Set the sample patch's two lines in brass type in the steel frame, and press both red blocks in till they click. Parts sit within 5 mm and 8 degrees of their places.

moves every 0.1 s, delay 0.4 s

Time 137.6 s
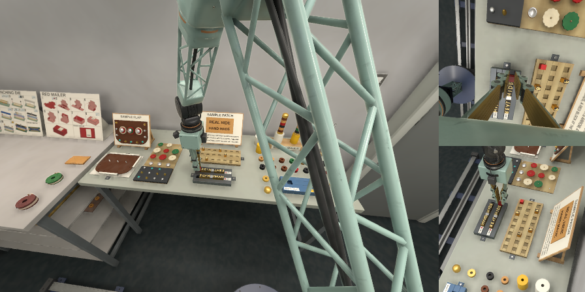C540 R468652385500600500511500599015e503475320

hold
hold
R500504500
R500507500
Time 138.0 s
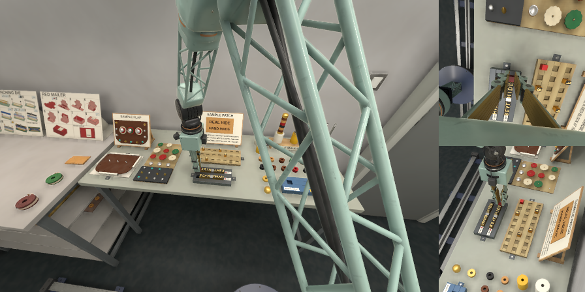C540 R468654385500600500511500599015e502476321

R500511500
R500514500
R500516500
R500518499
R501517499
hold
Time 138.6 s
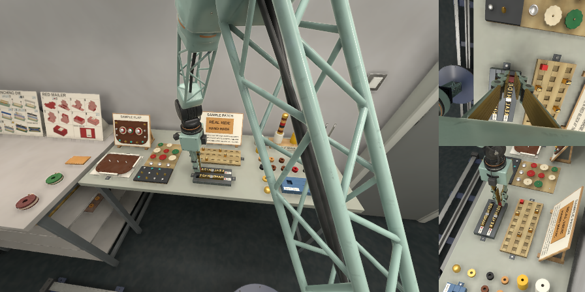C540 R468654385501600500511500599015e502477322

hold
hold
R501510499
R501506499
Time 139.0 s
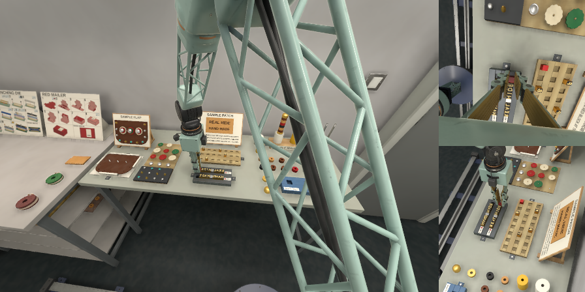C540 R468655385501600500511500599015e502477322

R501503499
R500500499
R500499500
hold
hold
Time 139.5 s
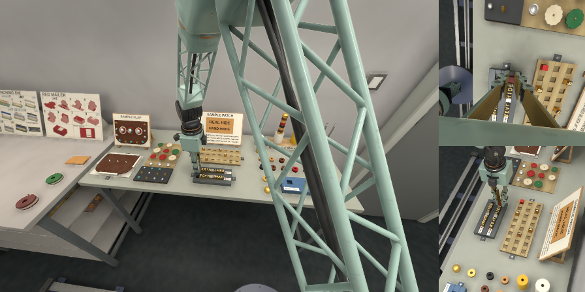C540 R468655385500600500511500599015e502477322

hold
hold
R500501500500500500510
R500501500500500500508
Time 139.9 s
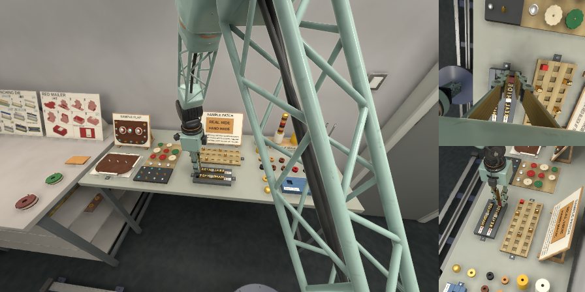C540 R468655385500600500511500599015e502477322

hold
hold
hold
R500496500
R500491500
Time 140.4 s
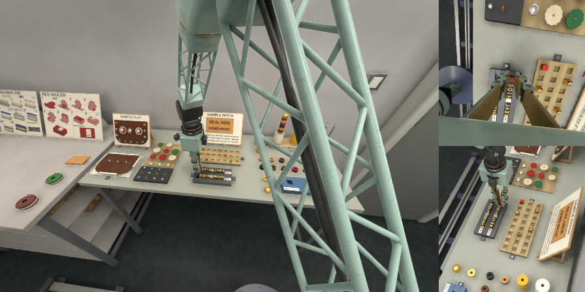C540 R468655385500600500511500599020e502477322

R500489500
R499491500
R499495500
hold
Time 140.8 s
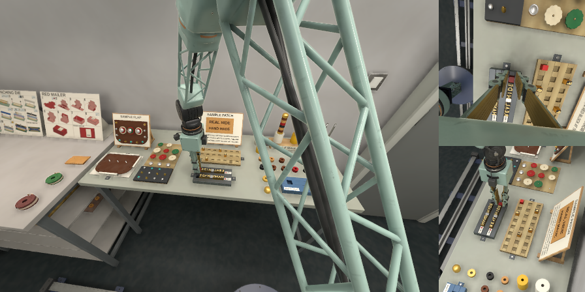C540 R468654385500600500511500599023e502476321

hold
R500501500500500500477
hold
hold
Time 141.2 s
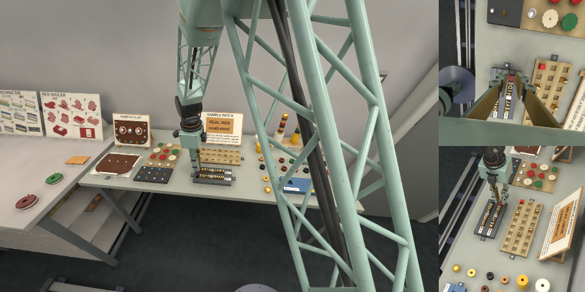C540 R468651385500600500511500599023e503475319

hold
hold
hold
hold
R500503500
